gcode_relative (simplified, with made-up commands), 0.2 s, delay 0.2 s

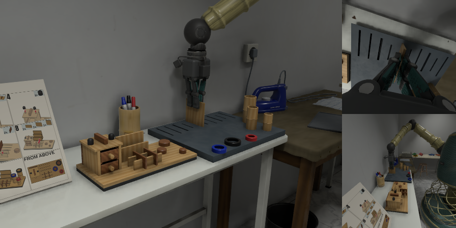R 717 -107 95, -1 0 -100, -10 -99 0, 4. Camera 21 766 377, 65 -71 -28, -73 -68 2

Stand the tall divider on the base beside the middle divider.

G91 G1 X0.1 Y0.0 Z3.2 A0.0 B0.0 C0.0 S0.0
